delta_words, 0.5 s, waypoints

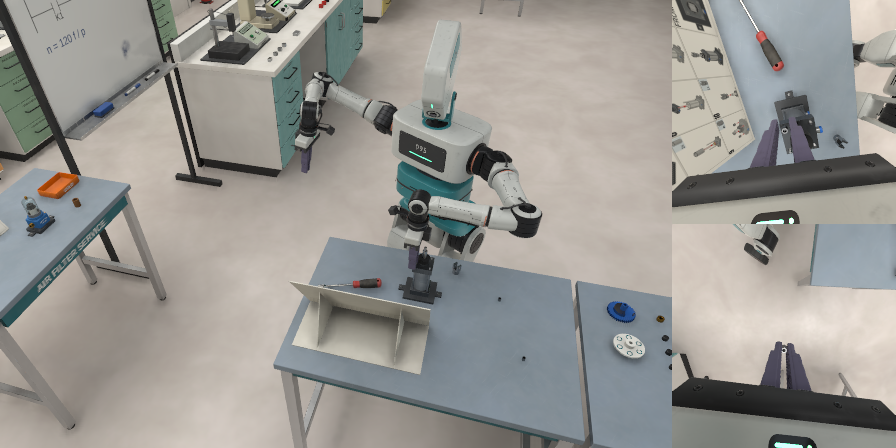R -148 1088 1592, -13 99 5, -38 0 -93, 9. L 227 1185 1163, 0 100 0, 36 0 93, 20. Base. Camera 1348, -2 65 76, 100 3 0

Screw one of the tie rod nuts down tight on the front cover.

R right 0 close 9 L right 2 near 8 ccw 62 close 6
